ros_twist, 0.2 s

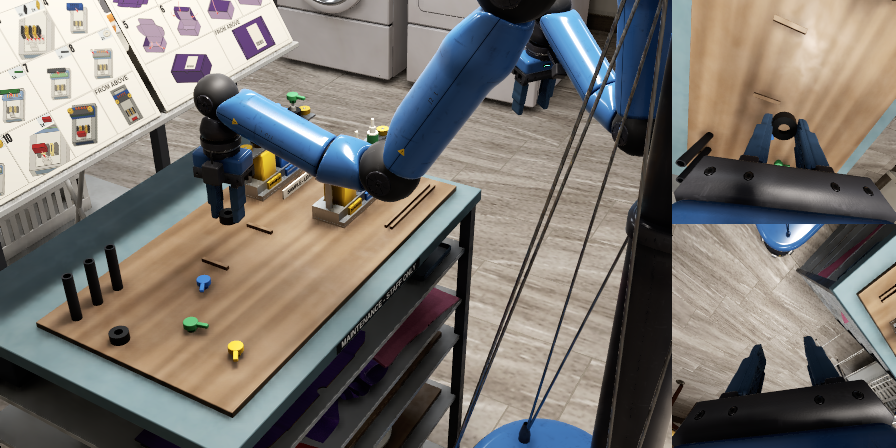R 300 -337 165, 14 -8 -99, 48 88 -1, 53. L 559 315 137, 1 1 -100, -97 -26 -1, 32. Base. Camera -419 1220 941, 53 -66 -54, -79 -61 -3

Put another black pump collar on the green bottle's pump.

right_twist: {linear: {x: 0.000, y: 0.000, z: 0.000}, angular: {x: 0.00, y: 0.00, z: 0.00}}
right_gripper: {position: 0.053}
left_twist: {linear: {x: -0.019, y: -0.267, z: 0.102}, angular: {x: 0.01, y: -0.06, z: 0.25}}
left_gripper: {position: 0.024}
cmd_vel: {linear: {x: 0.000, y: 0.000}, angular: {z: 0.00}}
